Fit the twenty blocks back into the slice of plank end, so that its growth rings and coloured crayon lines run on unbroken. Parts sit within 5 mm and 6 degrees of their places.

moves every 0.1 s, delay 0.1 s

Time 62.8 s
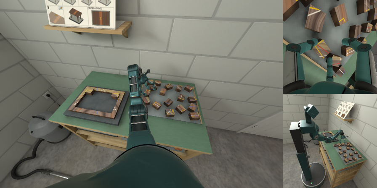C549 R517640383552584485516473405075t500454652i540523653m461523653e496612315

R500510500
R500505500
hold
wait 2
Rt500507500m506497500
hold
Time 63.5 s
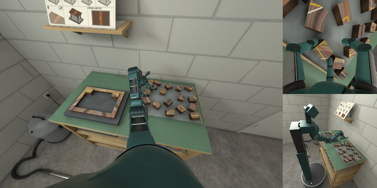C549 R517643383552584485516473405073t500456653i540523653m461522653e497613314

hold
Rt500503500m503498500
Rt500504500m505497500
Rt500505499m506496499
Rt500506499m508496499
Rm509495498
Rt500506498m510494497
Rt500507498
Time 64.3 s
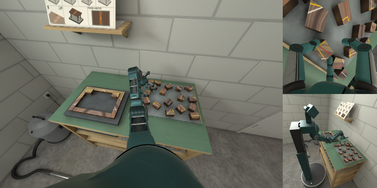C549 R517643383552584485516473405067t500461653i540523653m466520653e497613314

hold
hold
R500493500
R500485500
R499476500
R497472501500499500500
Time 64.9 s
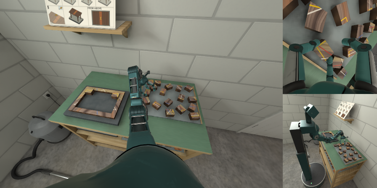C549 R517638383552584485517473405066t500460653i540523653m466520653e496611315

R491472503500497500500
R483475504500494500500
R469477506499490500500
R457477507499486500500
R445479507498481501500
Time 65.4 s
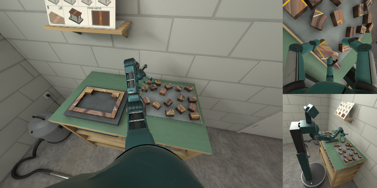C549 R508626386554584490527472408066t500460653i540523653m466519653e490605318

R438482505497478501500
R433487503496475501500
R432493500495474501500
R432497498496473501500
R432500496496473501500
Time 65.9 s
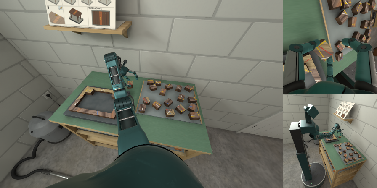C549 R476620388553584507562467428066t500460653i540523653m466519653e475598317

R432502494497473501500
R433503492498473501500
R433503491499472502500
R434503490500472502500
R434504489501473502500
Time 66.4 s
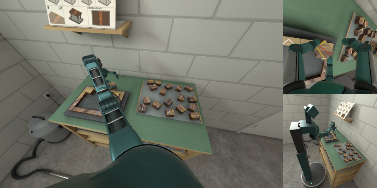C549 R437621384542586530590466471066t500460653i540523653m466519653e461594312

R434504487501473503500
R434503486502473504500
R437503485504474504500
R443503485504477504500
R453502486504481503500
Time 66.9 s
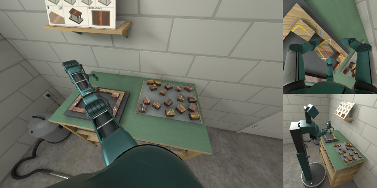C549 R404623378520585549595471513066t500460653i540523653m466519653e451591305

R466504490503487503500
R478507493502491502500
R490508497
R497507499
R500505500500500501500
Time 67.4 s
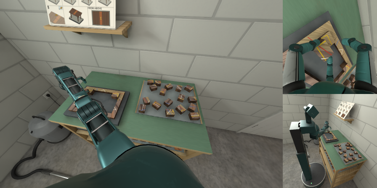C549 R393626375510584554593472525066t500460653i540523653m466519653e448591303

hold
hold
hold
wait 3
R501501500
R502504500500501500500
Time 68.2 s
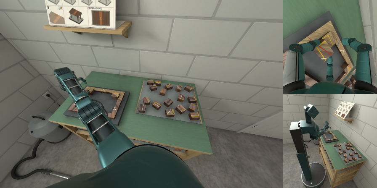C549 R393627375510584554593473525066t500460653i540523653m466519653e448592303

R502510500
R501515500
R501518500
R500517501
R500513501
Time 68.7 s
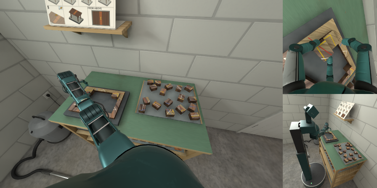C549 R394634375510584554593473524066t500460653i540523653m466519653e449595302

R499508502
R498504503
R498502503
hold
hold
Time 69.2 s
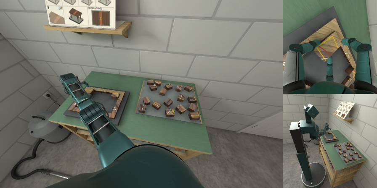C549 R393637376510584553593473524066t500461652i540523653m466520653e448594303

Rt500488500m491505500
Rt500482499m488507500
Rt500481499m487507500
Rt500492500
Rt500502501m499500500
Rt500508501m503498500
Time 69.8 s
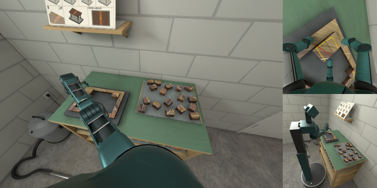C549 R393636376510584554593473524088t500443652i540523653m453527653e449594302

Rt500506500
hold
hold
hold
R500493500t500504500m504498500
R501486501t500506500i492495498m508495499
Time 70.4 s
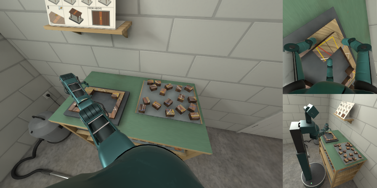C549 R393636376510584553593473524080t500451652i540523653m457525653e449593302

R503479503501499499500t500502501i500500499m502499500
R508479507502497497500t500504500i496497499m505497499
R516484515504494494500t500499500i504502501m499501500
R526491524505492491500t500500499
R537495533507488488500t500499500
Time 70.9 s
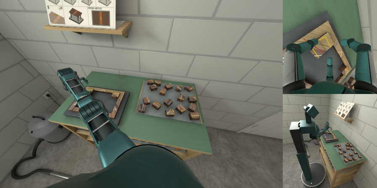C549 R399627382512580558589465530073t500454652i538522652m461522652e450590306

R545496539508485486500
R551497541509482484500
R553496541509481483500
R554496540508481483500
R555496539508480483500
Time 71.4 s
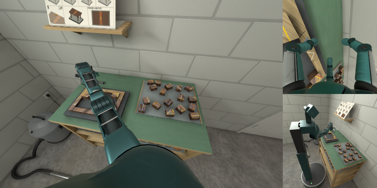C549 R424625403512567573563438546074t500454652i539523653m461523652e462591314

R557496536507479482500
R559496533506479482500
R561496531505479482500
R563497528504478481500
R564498524504477481500
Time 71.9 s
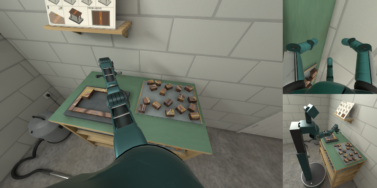C549 R455623420502557582521419555074t500454652i539523653m461523652e478591321

R565499520503477481500
R567500515502477481500
R568500511501477481500
R568501507500477481500
R568501503500477481500
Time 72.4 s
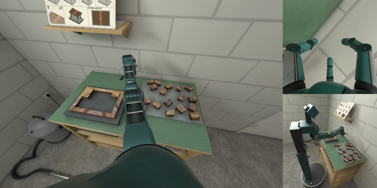C549 R485623427487556582476418552074t500454652i539523653m461523652e497591325

R568501498499477481500
R568502494498477481500
R567503490497478481500
R566504487497479481500
R565505484496480481500
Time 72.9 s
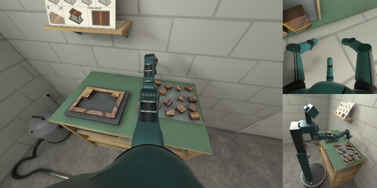C549 R519624424476565572433435535074t500454652i539523653m461523652e515591325

R564506481495480481500
R562508478494481482500
R560509476493482483500
R552511477494485485500
R542510480495488488500
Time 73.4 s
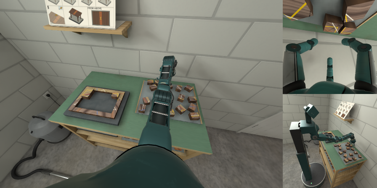C549 R554629412476580555407465511074t500454652i539523653m461523652e530591321

R528513485496492492500
R518514490497495495500
R508514495
R503511499
R500506500
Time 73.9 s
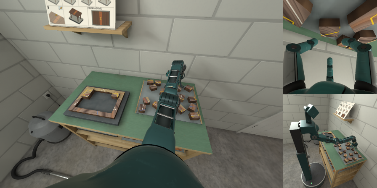C549 R562635407478584550404472504074t500454652i539523653m461523652e534594319

hold
hold
hold
hold
R499507501500500499500
R499513501
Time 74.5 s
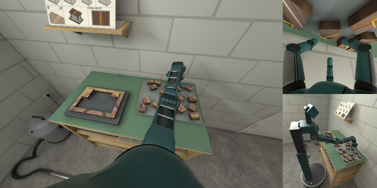C549 R562636407478584550404473505074t500454652i539523653m461523652e534594319

R499516500
R500513500
R500509500
R500505500
hold
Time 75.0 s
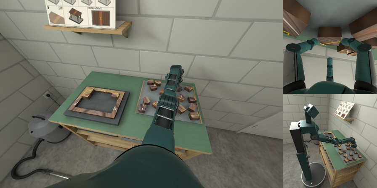C549 R562643407479584550404473504074t500454652i539523653m461523652e533596318

hold
hold
Rt500507500i494497500
hold
hold
Rt500503500
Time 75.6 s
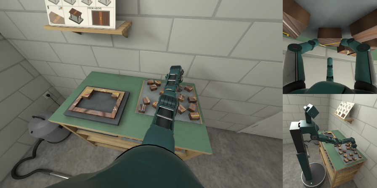C549 R562643407479584550404473505068t500460653i535520653m461523652e533596318

Rt500504499i496498499
Rt500505499i494497498
Rt500506499i493496498
Rt500507499i491495498
Ri491495498
Rt500507499i490494498
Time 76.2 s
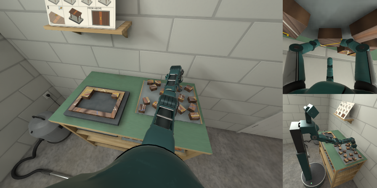C549 R562643407479584550404473505066t500461653i535520652m461523652e533596318

hold
hold
R500498500
R500492500e500491501
R500484500e500482501
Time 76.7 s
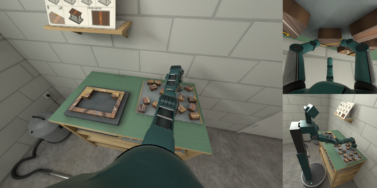C549 R562643407479584550404473505066t500461653i534520652m461523652e533597318

R500476500e500475501
R500472499e500474501
R500469500e500474501
R500472500e500476501
R500476500e500477500
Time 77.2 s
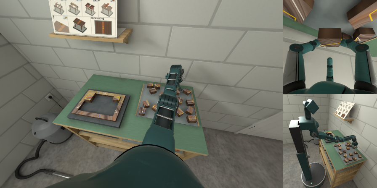C549 R562641407479584550404473505066t500461653i534520652m461523652e533597318

R500478500e500477500
R500477500e500477500
R500480500e500478500
R500487500e500482500
Re500490500
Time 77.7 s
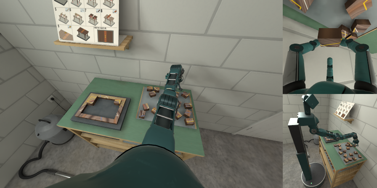C549 R562642408479584550404473504066t500461653i534520652m461523652e533596318

hold
R500500500
hold
hold
R496499501500503503500
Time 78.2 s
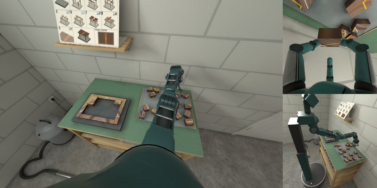C549 R562643408479584550404473505066t500461653i534520652m461523652e533596318

R491500503501508506500
R483502506503516512500
R476504509504524517500
R468504512504532522500
R463504513504538525500
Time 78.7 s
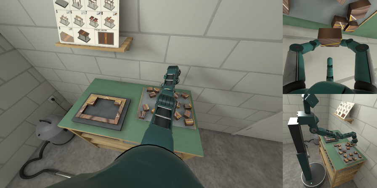C549 R553644411479576561419451532066t500461653i534520652m461523652e529596319

R460503512503543526500
R460503509501545526500
R460503505499545524500
R460503501497545523500
R459501496496546522500
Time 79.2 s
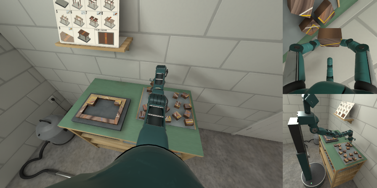C549 R531646416504571571497429571066t500461653i534520652m461523652e518597322

R458500492494546520500
R457500486492545518500
R456499481491545517500
R454500475490545516500
R452500471488545516500
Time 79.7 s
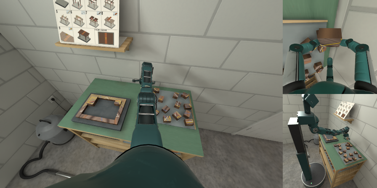C549 R511646407527583549563446556066t500461653i534520652m461523652e505597323

R451500467487544515500
R449500464485543514500
R448501460483542512500
R447501459482540511500
R447501458481539510500
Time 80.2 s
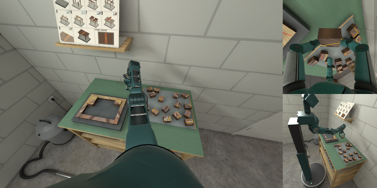C549 R482647385525597497597475498066t500461653i534520652m461523652e494598322

R447502458481537509500
R447501458480535508500
R448502458479533508500
R453502462480530506500
R460503468482525505500
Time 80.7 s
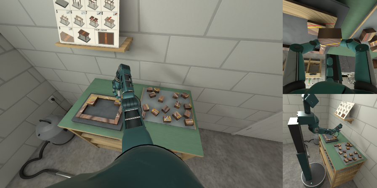C549 R457648366502591459586478455066t500461653i534520652m461523652e486604318

R471505477486518503500
R481507485490512502500
R491508492495506501500
R497507497
R500505499
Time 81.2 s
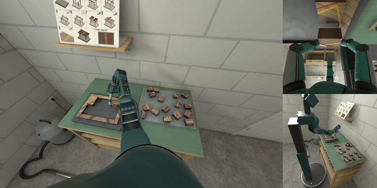C549 R448651358490584447577473443066t500461653i534520652m461523652e484607315

R500502500500500500500
hold
hold
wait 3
R501501501501500500500
R501504502
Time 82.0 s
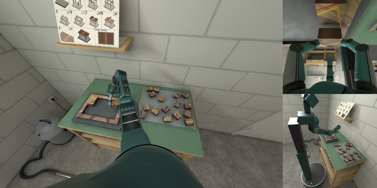C549 R448652358490584447577473443066t500461653i534520652m461523652e485607315

R501510501501500501500
R500515500
R500518500
R500517501
R501514501
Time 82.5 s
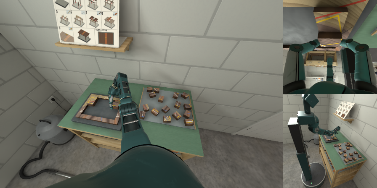C549 R448659358490585448578474443066t500461653i534520652m461523652e485608315

R502509501
R503504502501500500500
R503502502
R503501502t500501499i501500500
Rt500503499
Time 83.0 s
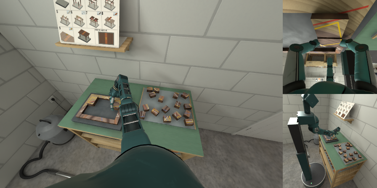C549 R449661359489585448578475442067t500459653i534520653m461523652e486609315

Rt500504498
Rt500507498
Rt500493499i509505500
Rt500483499i512507500
Rt500480500i512507500
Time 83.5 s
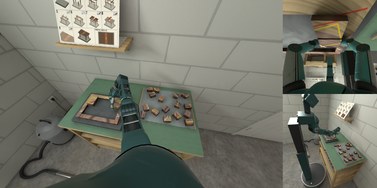C549 R449661359490585448578474442076t500453652i541524653m461523652e486609315

Rt500488500i505503500
Rt500501501i499500500
Rt500507501i496498500
Rt500507501
Rt500505500i498499500
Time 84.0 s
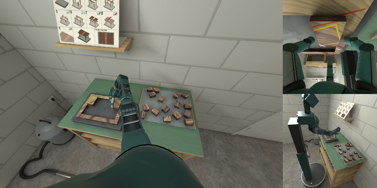C549 R449661359490585448578474442081t500448653i543525653m461523652e486609315

hold
Ri501500500
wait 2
R500493500t500506500i495497500m504498500
R501486500t500511500i491495500
R505480501t500506500i491495500m504498500
R512479501t500505500i495497500m503498501
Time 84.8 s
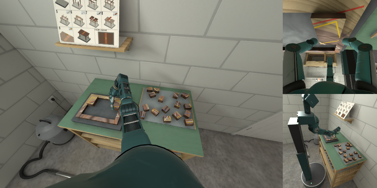C549 R450657359490585448578475442067t500458653i536521653m464521652e486609315

R525485502500500502500t500503499i496498499m504498499
R539494503500500503500t500511498i489494497m512493497
R554500504501499504500t500503499i496498499m503498499
R564500504503499504500t500499501i502501501m498501501
R570500502505500505500
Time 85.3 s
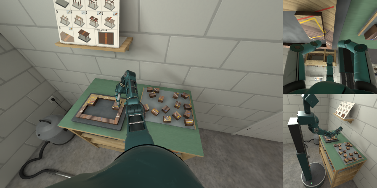C549 R471653361485586451579480442054t500464652i530517652m470517651e499613314

R572500501506501504500
R572499499508502504500t500499500
R571499498510502503500
R571499497512503502500
R570499496513504501500
